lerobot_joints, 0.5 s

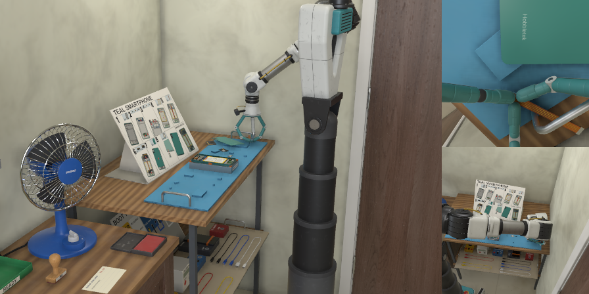R joints 60 65 -100 83 80 -51 82, 473 -531 -5, 0 0 -100, 51 -86 0, 4, tips 0 -7 166, 8 4 167, -9 4 167. Torso joints 547. Base. Camera -507 1681 809, 43 -84 -32, -89 -46 1
{"j1.pos": 59.8, "j2.pos": 65.3, "j3.pos": -100.4, "j4.pos": 82.7, "j5.pos": 80.1, "j6.pos": -51.2, "j7.pos": 81.6, "grip.pos": 3, "thumb_x.pos": 0.0, "thumb_y.pos": -7.4, "thumb_z.pos": 166.2, "index_x.pos": 7.8, "index_y.pos": 3.8, "index_z.pos": 167.5, "middle_x.pos": -8.9, "middle_y.pos": 3.9, "middle_z.pos": 167.4, "t1.pos": 547.1, "forward.pos": 0.0, "left.pos": 0.0, "turn_left.pos": 0.0}

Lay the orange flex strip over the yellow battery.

{"j1.pos": 60.4, "j2.pos": 66.8, "j3.pos": -100.5, "j4.pos": 91.4, "j5.pos": 74.7, "j6.pos": -53.2, "j7.pos": 90.4, "grip.pos": 0, "thumb_x.pos": 0.0, "thumb_y.pos": -4.3, "thumb_z.pos": 164.3, "index_x.pos": 2.6, "index_y.pos": 1.2, "index_z.pos": 164.7, "middle_x.pos": -2.4, "middle_y.pos": 1.1, "middle_z.pos": 163.9, "t1.pos": 547.0, "forward.pos": 0.0, "left.pos": -0.1, "turn_left.pos": 0.0}
